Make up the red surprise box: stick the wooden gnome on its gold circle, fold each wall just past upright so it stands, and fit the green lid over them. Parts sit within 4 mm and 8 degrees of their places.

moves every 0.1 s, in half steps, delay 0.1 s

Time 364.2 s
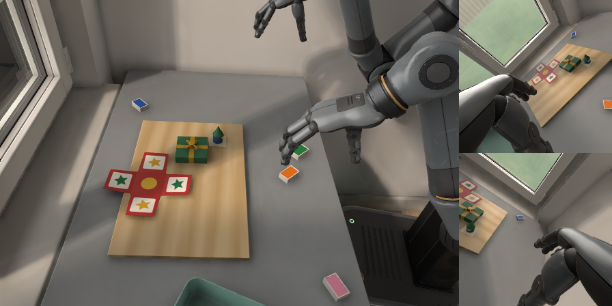C543 R541605473500600501402500517096t517487622i529606624m506607625r482607621e616628478 L546606360501600500598499482096t517513622i529394623m506393625r482393621e617630335

hold
B505500505
B517500516
B533501532
R490506498 B546502544
L492506497 B552502549
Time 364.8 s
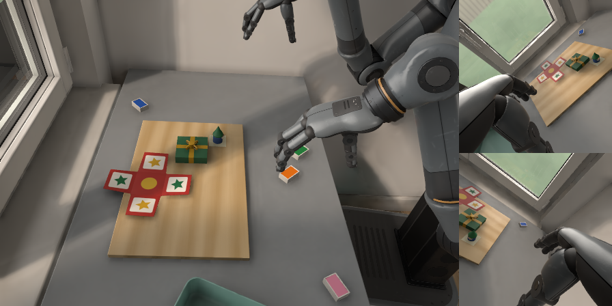C543 R530604466499600500401499511096t517487622i529606624m506607625r482607621e607628477 L542605354500600500599500488096t517513622i529394623m506393625r482393621e614630334

B551502546
L504498498 B543502539
B529501526
B512500509
R508494503 L506496504
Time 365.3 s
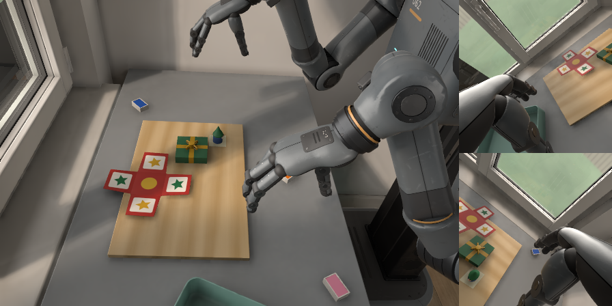C543 R501606447500600501400500497096t517487622i529606623m506607625r482607621e575628469 L529606338501600501600499503096t517513622i529394623m506393625r482393621e604630329

R509494505
hold
hold
hold
hold
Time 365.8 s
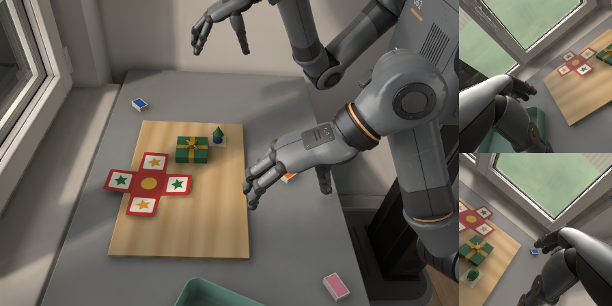C543 R502605448500600501400500498096t517487622i529606623m506607625r482607621e575628469 L529606339501600500600499502096t517513622i529394623m506393625r482393621e604630329

hold
hold
hold
hold
Lr500502500
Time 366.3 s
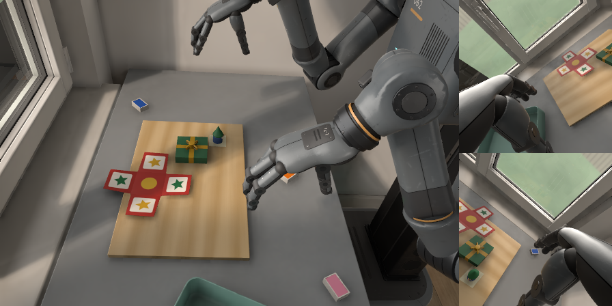C543 R502605448500600501400500498096t517487622i529606623m506607625r482607621e574628469 L530606339501600500600499502096t517513622i529394623m506393625r482393621e604630329

Lr502520501
Lr504551488
Lr505562459
Lr503542450
hold
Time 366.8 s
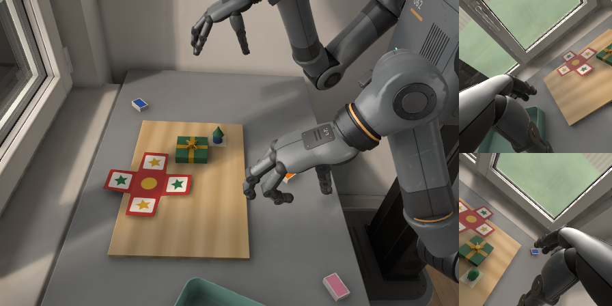C543 R502605448500600501400500497096t517487622i529606623m506607625r482607621e574628469 L530606339501600500600499502096t517513622i529394623m506393625r487459585e604630329

Lr500502486
Lr500501494
Lr500500495
Rt517509502i501507497m500503500r500501500
Rt548538497i502518491m500516497r499508497
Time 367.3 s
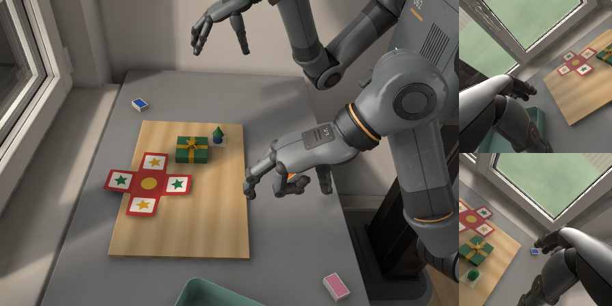C543 R502605448500600501400500497096t517488622i529606623m506607625r482607621e574628469 L530606339501600500600499502096t517513622i529394623m506393625r487460567e604630329

Rt559568480i503530480m500531489r498520491
Rt538587460i503528478m500532486r497525486
Rt496581455m500528481r497526482
Rt478552470i501506493m500514489
Rt485519490i500503496m500506494r499506495
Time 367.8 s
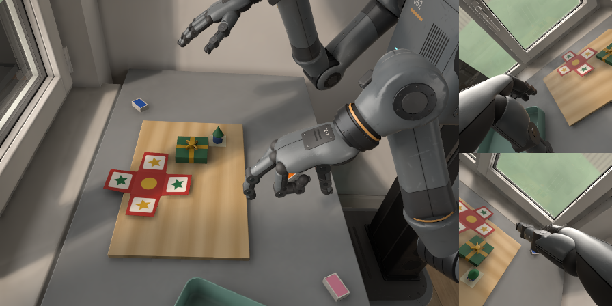C543 R502605448500600501400500498038t575590580i533640600m506648607r479638604e574628469 L530606339501600500600499502096t517513622i529394623m506393625r487460567e604630329

Rt493502502i500498502m500492506r500498501
Rt494492511i499490510m500452522r503471517
Rt487487515i497476519m500405503r507421511
Rt478482514i497474518m500404456r508403471
Rt480486509m500443440r505431445
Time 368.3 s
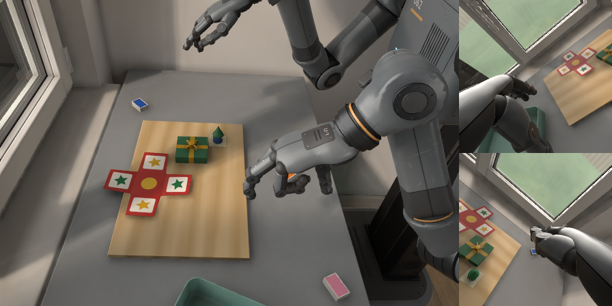C543 R502605448500600501400500497000t554590588i531625613m506574621r484583619e574628469 L530606339501600500600499502096t517513622i529394623m506393625r487460567e604630329

Rt487490504i499491505r501475452
Rt495495502i500496502
Rt497498501m500500496r500500493
Rr500501495 L499500503t500497501i500502501m500503500
R496502502500498500500t498499501 L496504515500504500500t500492502i499508501m500508500e503496492
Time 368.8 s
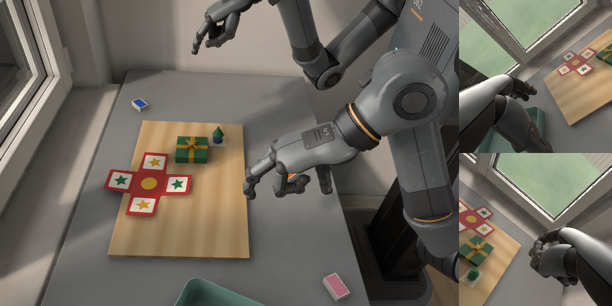C543 R502605448500600501400500498000t537578595i530610621m506541565r487536562e574628469 L530606339501600500600499502096t517513622i529394623m506393625r487460567e604630329

R495504502500496500500t499500499r500501498e497500517 L490508531500510500500t500488502i499511501m500512500e503496492
R492506506500494500500e495500528 L483512554500518500500t500490501i499511500m500512500e501492487
R488508508500492500500e497500528 L477516574500524500500t500489500i499511500m500512500e498484477
R484510509500488500500e496500526 L473522587500528500500t500491500i499512500m500512500e489486485
R483512510498486501500e498500529 L470526595501530502500t500490500i499512500m500512500
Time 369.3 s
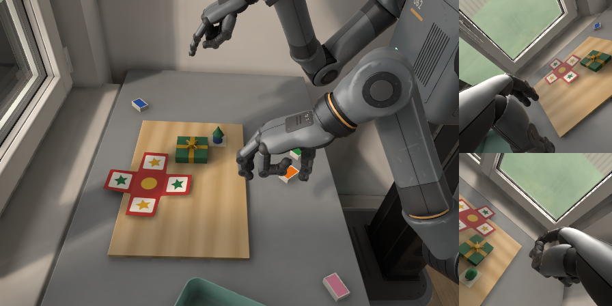C543 R500606450500600501400500492000t535578594i530610621m506540565r487537560e574628473 L525609352501600500599499488070t517497624i527411625m506410625r487460567e604627325

R479516512498486501500e497498537 L468526598501530502500t500489500i499511500m500512500
R475516513500484500500e494494545 L469524600501532502500t500491500i500505500m500505500
R474516514500482500500e495492546 L469524600502532499500t500492500i500504500m500505500
R474518514498482501500e498494534 L469524600502532499500t500495499i500505499m500505499r500499499
R474518514498482501500 L469524600501532502500t500501500i500502500m500502500r500499500
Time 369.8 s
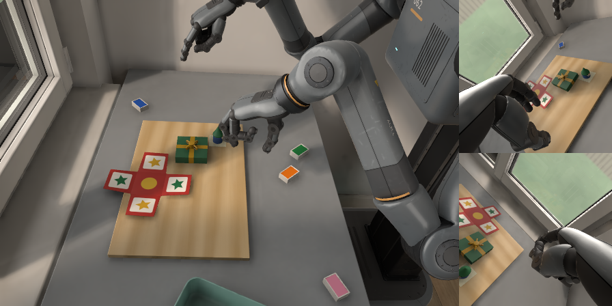C543 R493610453500600501403500477000t535578594i530610621m506540565r487537560e572627483 L517616379501600499592499460044t517484624i526423625m506423625r487460567e594626328

R475518513500482500500 L470524599501532502500t500498500i500502500m500502500
R475520513500482500500 L470524599503532501500t500499500i500499500m500499500r500500501
R475524513498482501500 L469526600503532501500m500499500
R475532513498484501500 L469526600503530501500i500499500
R479540512500486500500 L468526598501530502500
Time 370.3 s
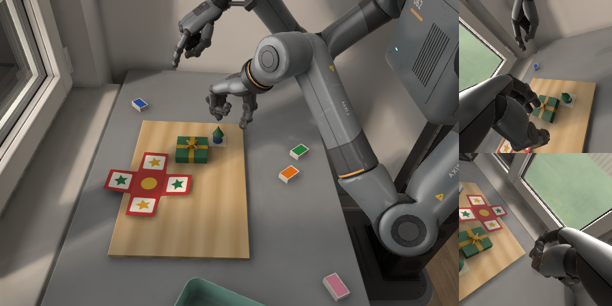C543 R487616456500600500408500461000t535578594i530610621m506540565r487537560e572626488 L509623405501600499576499435040t517482624i526425624m506425624r487460567e582624337

R486542508500488500500 L470538593501530502500
R492538506500492500500 L474552584503528501500
R495532502 L482564561503520501500
R497526499 L489568538501512502500
R500520500 L495558518
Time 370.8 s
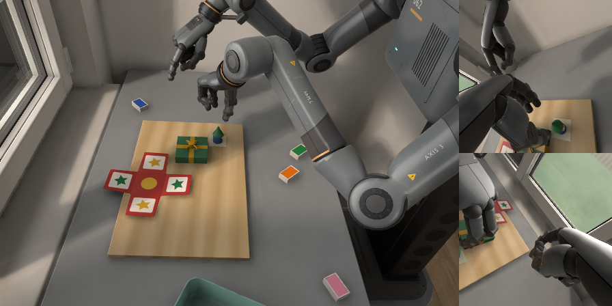C543 R483627458500600500411500454000t535578594i530610621m506540565r487537560e575628490 L502638427501600499558499419040t517481624i526425624m506425624r487460567e573623348

R500514500 L498538505
L500520500
hold
R502500499 L500500500
hold
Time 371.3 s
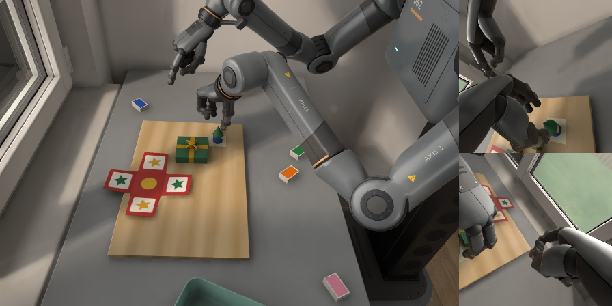C543 R483629458500600500411500454000t535578594i530610621m506540565r487537560e576628490 L502644427500600500558500418040t517481624i526425624m506425624r487460567e575624348

hold
hold
L504512498
L508526499500502500500
L508542499
L504548498
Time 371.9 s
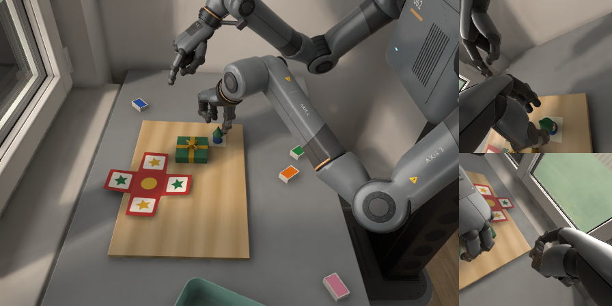C543 R483629458500600500411500454000t535578594i530610621m506540565r487537560e576628490 L503647427500600500557500418040t517481624i526425624m506425624r487460567e576625348

L502544499
L500532500
L500516500
hold
hold
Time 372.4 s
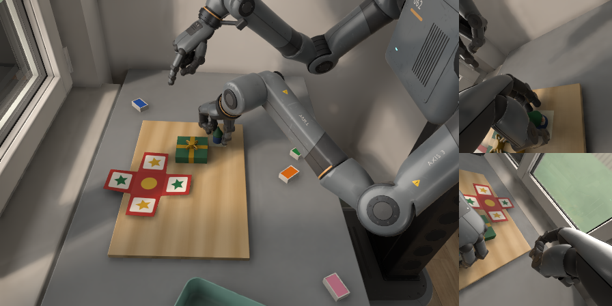C543 R483629458500600500411500454000t535578594i530610621m506540565r487537560e576628490 L503656427500600500557500418040t517481624i526425624m506425624r487460567e579627348

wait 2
Lt500494500i500505500m500505500
Lt500489500i499511500m500511500
Lt500488500i499511500m500512500
Lt500489500i499511500m500511500
Lt500498499i500499500m500499500r500500499
Lt501490497i500503499m500503498r500500497
